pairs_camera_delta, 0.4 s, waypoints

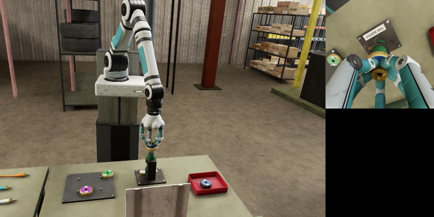R -51 161 1235, -6 93 35, 34 35 -87, 20, tips 0 -18 146, 16 -7 146, 12 13 146, -10 16 146, -18 -4 146. Base. Camera 786, 6 -93 -35

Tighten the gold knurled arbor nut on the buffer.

position x=-1 y=-1 z=-1 rotation rx=-0.5 ry=+9.0 rz=+3.5 grip=-15 thumb thumb_x=+0 thumb_y=+21 thumb_z=-13 index index_x=-23 index_y=+19 index_z=-20 middle middle_x=-26 middle_y=-15 middle_z=-19 ring ring_x=+11 ring_y=-28 ring_z=-19 little little_x=+31 little_y=-5 little_z=-20 | base forward=+0 left=+0 turn_left=+0.0
